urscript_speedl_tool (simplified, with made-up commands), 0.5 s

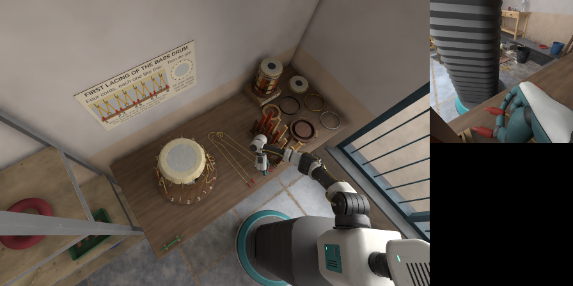R 385 1380 384, 50 85 -17, -34 1 -94, 2, tips 17 34 106, 19 58 108, 6 45 63, -10 42 56, -22 42 51. Base. Camera 1405, 3 92 38, 100 -3 0

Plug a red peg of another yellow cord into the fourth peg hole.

speedl(in_tool([0.016, 0.000, -0.023, 0.00, 0.00, 0.00]), a=5)
rq_move(255)
set_thumb([0.001, -0.002, 0.000])
set_index([0.000, 0.000, 0.000])
set_middle([0.000, 0.000, 0.000])
set_ring([0.000, 0.000, 0.000])
set_little([0.000, 0.000, 0.000])
set_base([0.000, 0.000, 0.000])
